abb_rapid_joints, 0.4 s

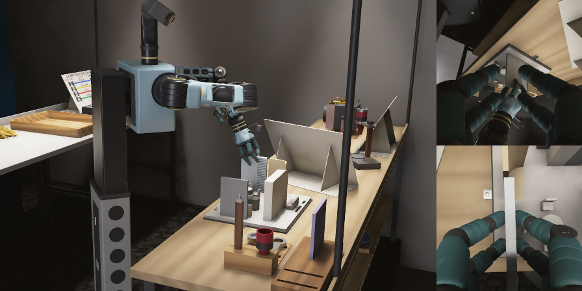R joints 85 -1 -110 78 -112 88 41, 490 -1 116, 30 -34 -89, -73 -68 1, 3, tips 18 -9 130, 19 10 131, -19 10 131, -19 -9 130. L joints 79 66 -81 83 -59 82 7, 492 290 234, -6 -58 -81, 99 -11 0, 19, tips 19 17 131, 19 -18 131, -19 -17 131, -19 17 131. Torso joints 795. Base. Camera -507 -1963 743, 38 89 -25, 92 -39 2
T_ROB_R: MoveAbsJ [85.4,-1.4,-109.5,77.6,-111.7,87.9,40.9], vmax, fine, tool0;
T_ROB_R: g_MoveTo 2.9;
T_ROB_R: Set_thumb [18.3,-8.8,130.1];
T_ROB_R: Set_index [18.6,10.3,131.0];
T_ROB_R: Set_middle [-18.6,10.4,130.7];
T_ROB_R: Set_ring [-18.6,-8.7,130.1];
T_ROB_L: MoveAbsJ [78.9,66.3,-81.1,83.2,-58.7,82.5,7.0], vmax, fine, tool0;
T_ROB_L: g_MoveTo 18.7;
T_ROB_L: Set_thumb [18.7,17.4,130.6];
T_ROB_L: Set_index [18.6,-17.6,131.1];
T_ROB_L: Set_middle [-18.6,-16.7,131.1];
T_ROB_L: Set_ring [-18.6,17.4,130.6];
Set_torso [794.9];
Set_base [0.0,0.0,0.0];

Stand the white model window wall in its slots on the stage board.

T_ROB_R: MoveAbsJ [84.9,-2.8,-109.6,74.9,-111.2,88.2,39.4], vmax, fine, tool0;
T_ROB_R: g_MoveTo 0.0;
T_ROB_R: Set_thumb [18.3,14.3,117.1];
T_ROB_R: Set_index [19.6,-29.6,98.1];
T_ROB_R: Set_middle [-18.6,-28.8,101.0];
T_ROB_R: Set_ring [-18.6,27.3,102.1];
T_ROB_L: MoveAbsJ [78.9,66.3,-81.1,83.0,-58.7,82.5,7.0], vmax, fine, tool0;
T_ROB_L: g_MoveTo 19.1;
T_ROB_L: Set_index [18.6,-18.3,131.2];
T_ROB_L: Set_middle [-18.6,-17.6,131.1];
T_ROB_L: Set_ring [-18.6,17.9,130.6];
